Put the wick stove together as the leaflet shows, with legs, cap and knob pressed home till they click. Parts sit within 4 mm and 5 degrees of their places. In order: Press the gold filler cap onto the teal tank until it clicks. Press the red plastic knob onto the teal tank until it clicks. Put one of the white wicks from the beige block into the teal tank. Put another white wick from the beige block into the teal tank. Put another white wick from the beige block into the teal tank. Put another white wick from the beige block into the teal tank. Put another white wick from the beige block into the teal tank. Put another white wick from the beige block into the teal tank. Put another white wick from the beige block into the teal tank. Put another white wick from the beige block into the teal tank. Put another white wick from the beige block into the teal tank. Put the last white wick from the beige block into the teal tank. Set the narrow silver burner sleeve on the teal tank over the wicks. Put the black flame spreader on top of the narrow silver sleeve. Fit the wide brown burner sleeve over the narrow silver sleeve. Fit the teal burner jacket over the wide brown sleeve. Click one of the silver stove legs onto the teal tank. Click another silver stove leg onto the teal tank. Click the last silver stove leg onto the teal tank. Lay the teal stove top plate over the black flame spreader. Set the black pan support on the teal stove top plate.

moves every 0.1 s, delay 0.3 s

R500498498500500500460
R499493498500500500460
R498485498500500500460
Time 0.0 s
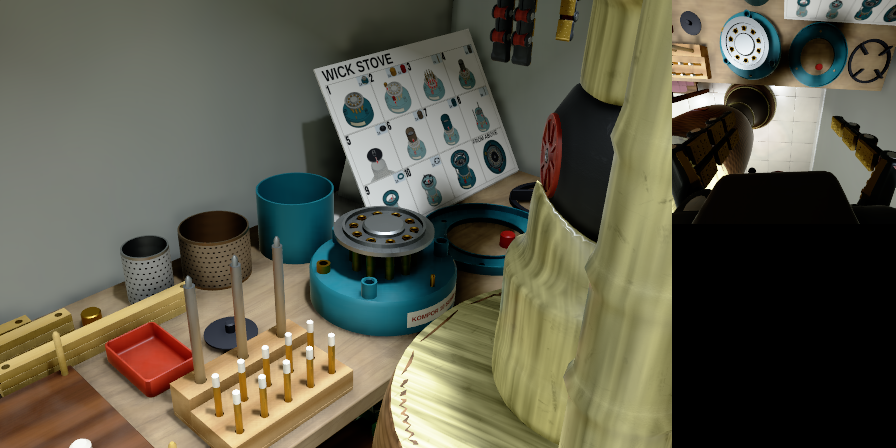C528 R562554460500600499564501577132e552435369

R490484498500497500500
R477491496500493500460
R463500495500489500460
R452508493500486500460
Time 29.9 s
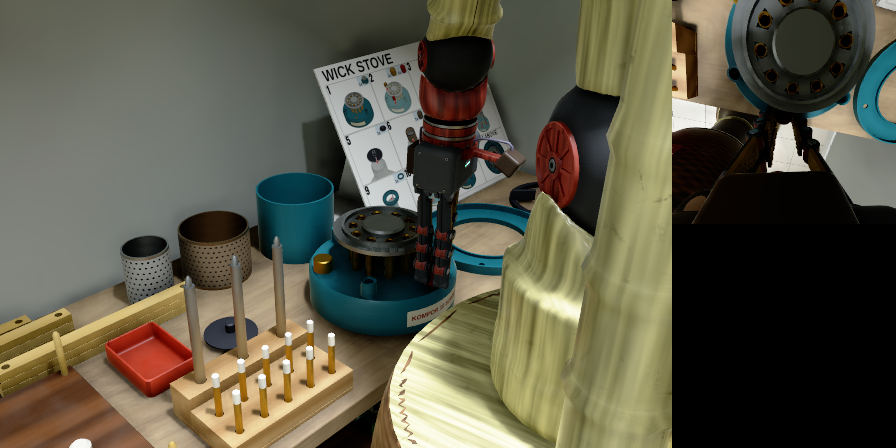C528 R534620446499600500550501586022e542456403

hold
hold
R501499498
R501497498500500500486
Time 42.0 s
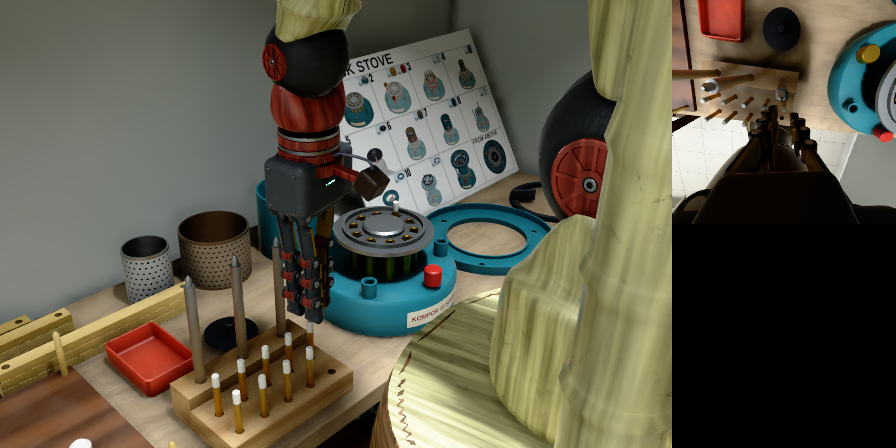C528 R494612416500600500558500581018e523448383

R502507499
R502515499500499501500
R501517500
R501513500500500500482
R501507500
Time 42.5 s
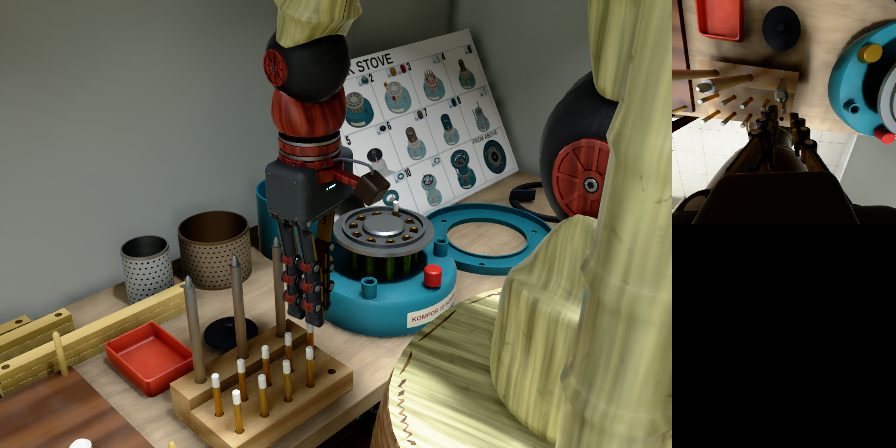C528 R495615416500600500558500581018e522449384

R501502500
hold
hold
hold
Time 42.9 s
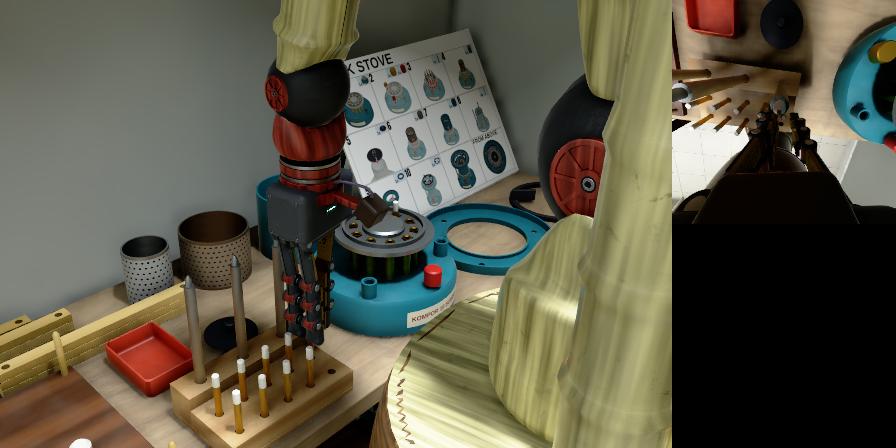C528 R494620417500600500558500582018e518453389

hold
hold
hold
hold
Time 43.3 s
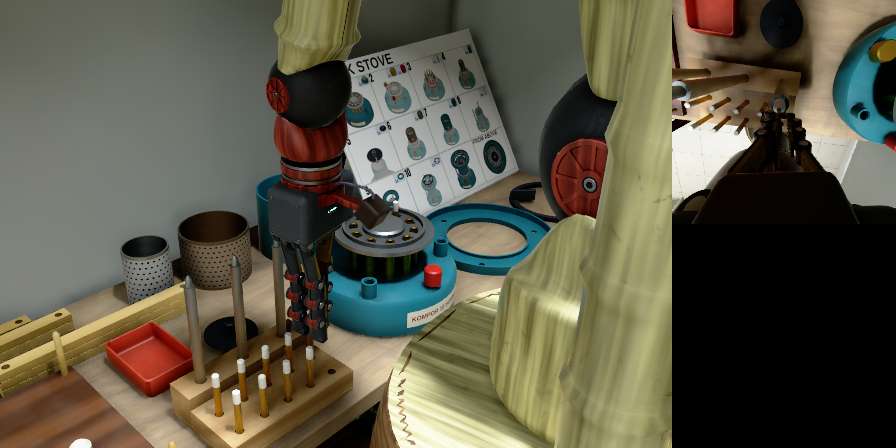C528 R494620416500600500558500582007e518453389

hold
R501498499
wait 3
R502487500
R502475500
R502466500
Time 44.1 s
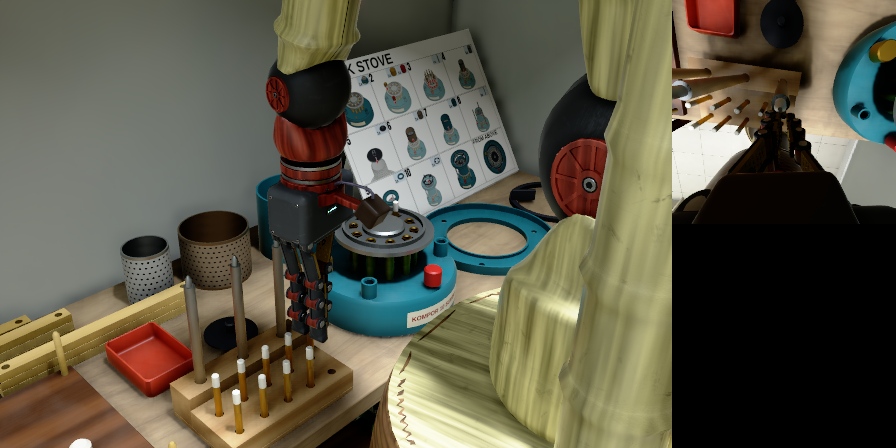C528 R494620416500600500558500582006e518453389

R504464501
R511462509
R520462518
R526465526
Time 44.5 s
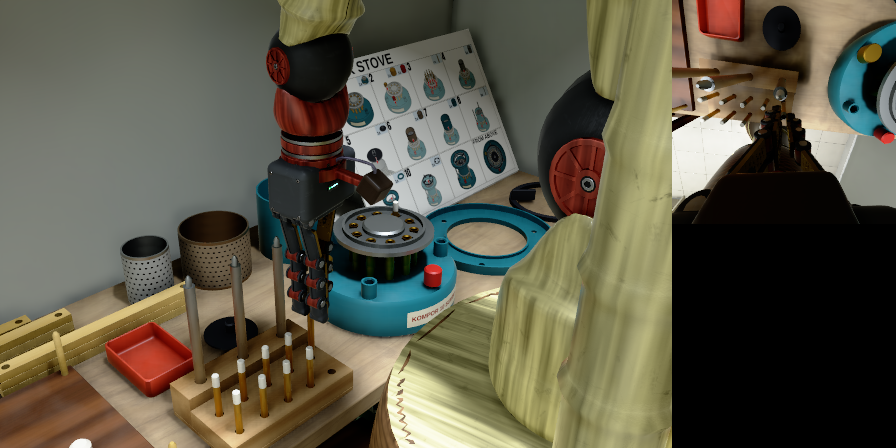C528 R495611416500600500558500582006e524447382

R528468533
R527473539
R526478541
R523482545501499499500
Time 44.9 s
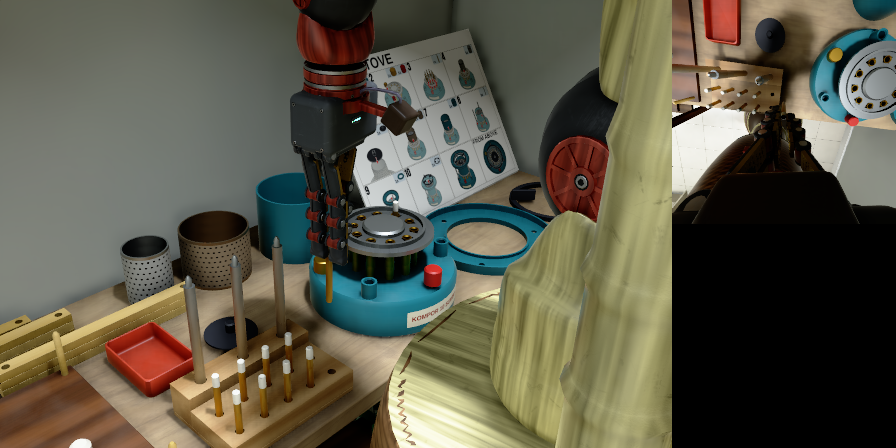C528 R502596423499600500558501582006e535440373

R520485548
R516490549
R513496550
R508502550
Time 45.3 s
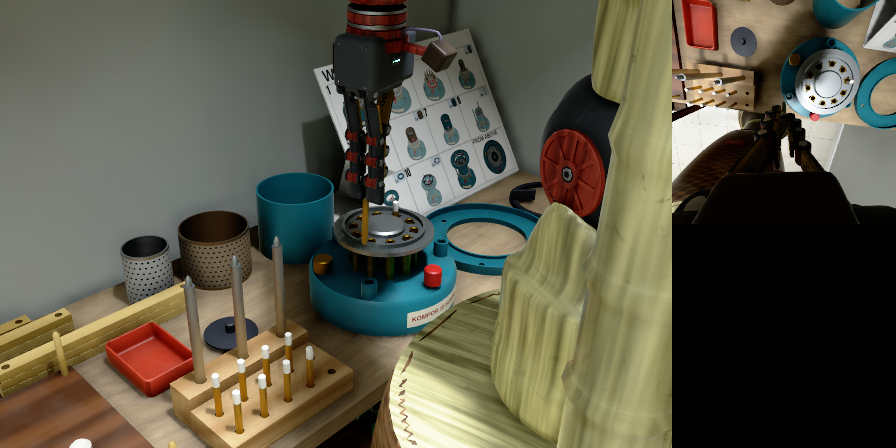C528 R512586440499600500557501582006e540439376

R503507545
R500510532
R499511518
R500506506
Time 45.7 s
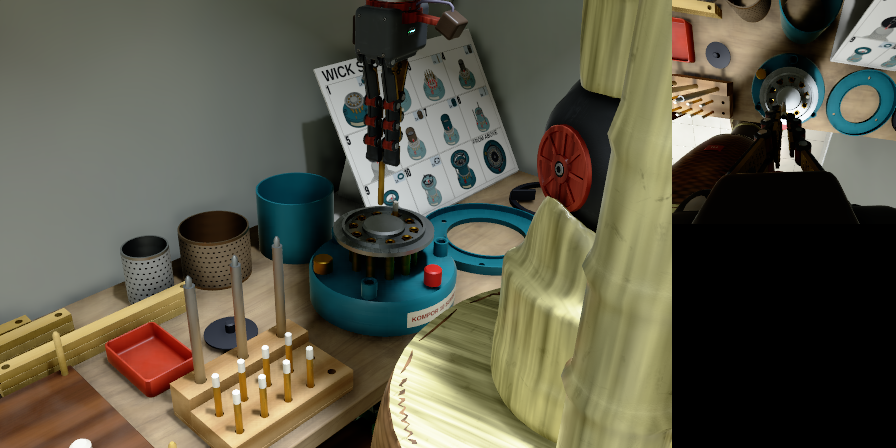C528 R517584462499600499557501582006e539443389

hold
R500498499
R500499500
R500501500
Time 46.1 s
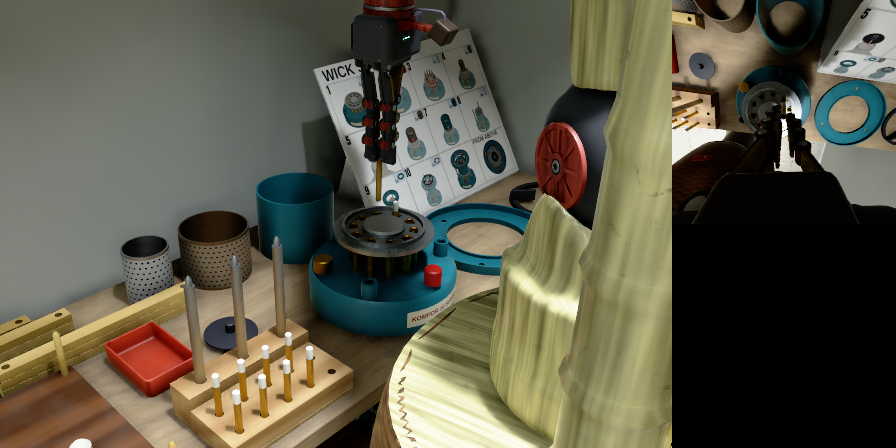C528 R517588472499600500557501582006e537447398

R500506499
R500511499
R500510499
R500507498
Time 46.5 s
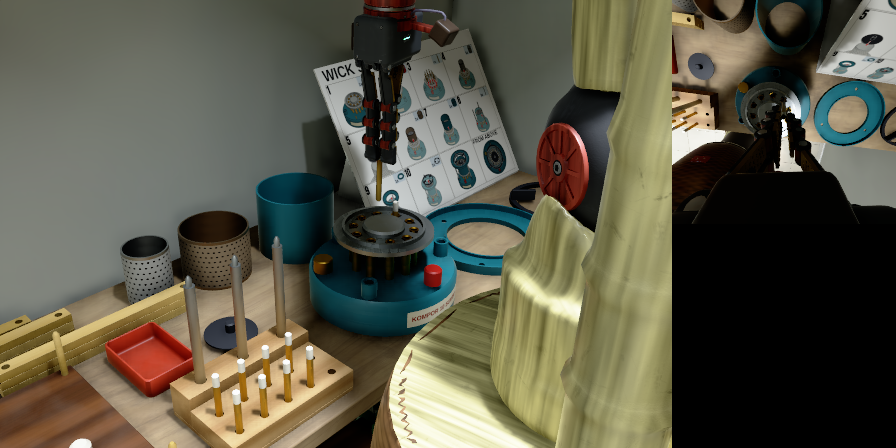C528 R517589472499600500557500582006e537447398

R501506498
R501509498
R500517499
R500526499
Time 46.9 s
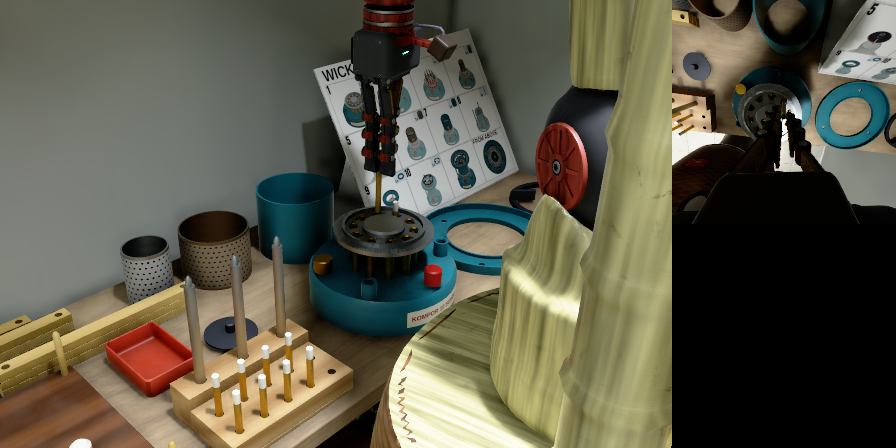C528 R517593472499600500557500582006e537449401

R500526499
R500520499501500501510
R501510498501500501507
R501503498
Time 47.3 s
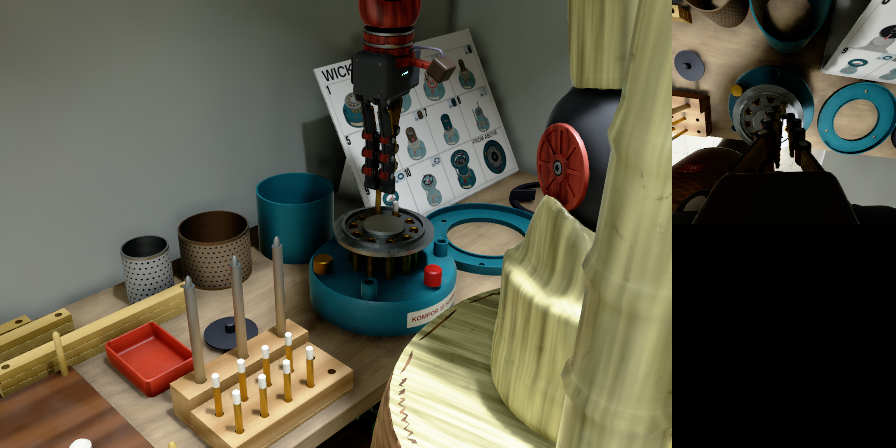C528 R517601472499600500557501582007e535453406

hold
hold
hold
hold
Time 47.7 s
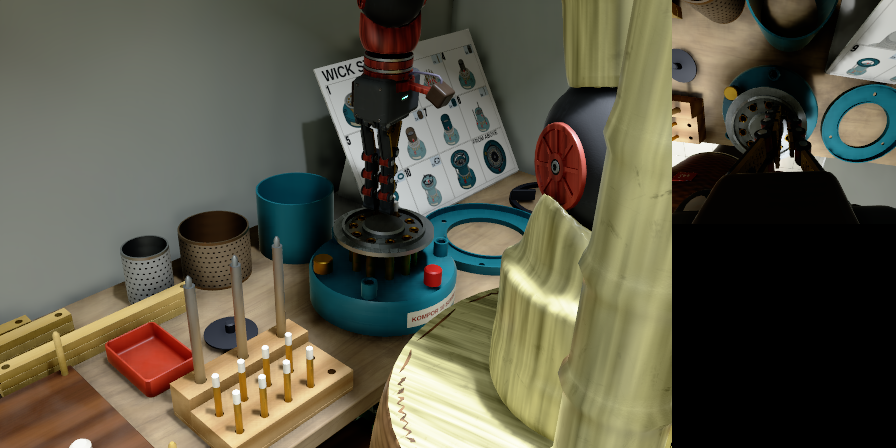C528 R517607472499600500557501582006e535455409

R500498499
hold
hold
hold
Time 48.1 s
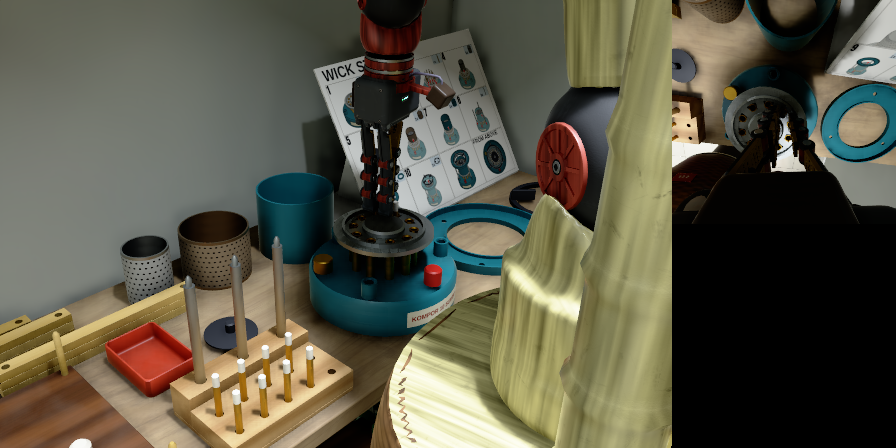C528 R517607472499600500557500582014e535455409

hold
R499498498
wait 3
R500488498500500500504
R500477497
R498474490
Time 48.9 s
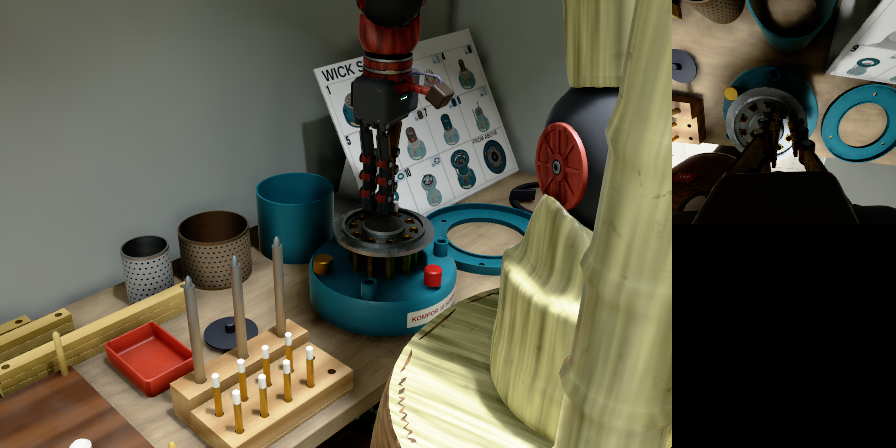C528 R517607472499600500557500582014e535455409

R495479480500501500500
R489486468500503500500
R485492457499504499500
R484498451499503499500
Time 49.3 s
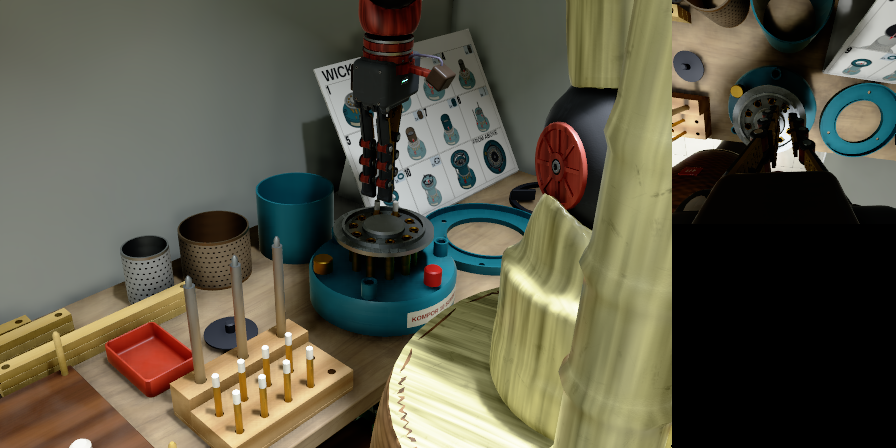C528 R516600470499600501557500582016e536451404

R484502450500503500500
R485505450499504501500
R485506450499504501500
R484508451499504501500
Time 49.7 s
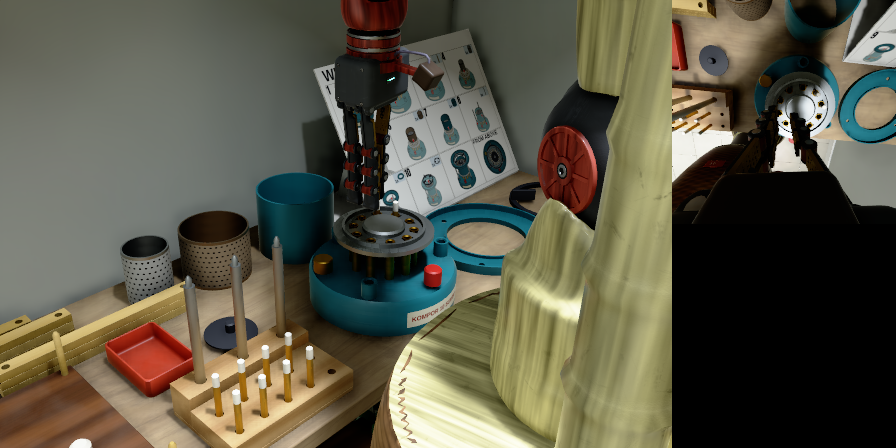C528 R511597454500600501561500579018e534446392

R484510451499504500500
R484512451499504500500
R484513452499503501500
R486515454499503501500e487502494
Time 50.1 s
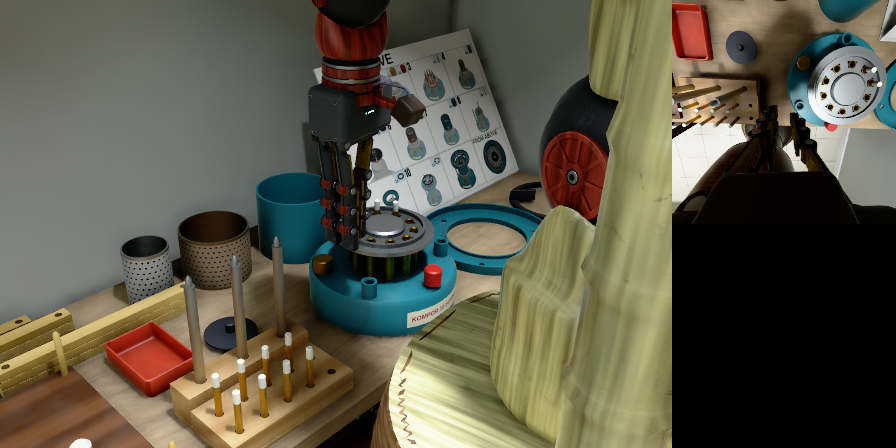C528 R504600432500600501565499576018e533444382

R488515460499503501500e484503497
R491515471498502501500e485505502
R495513483e487507505
R498508492499501501500e493504504
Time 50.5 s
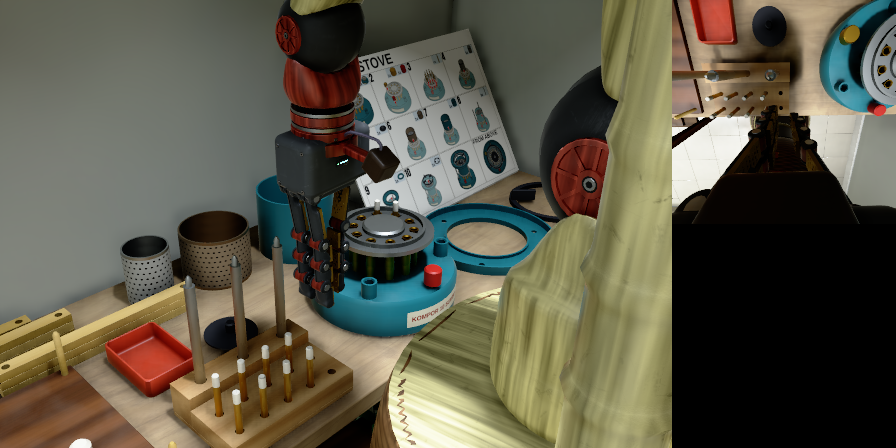C528 R498605414501600501569499573018e528444376

R500502498e497502503
Re499500502
hold
hold
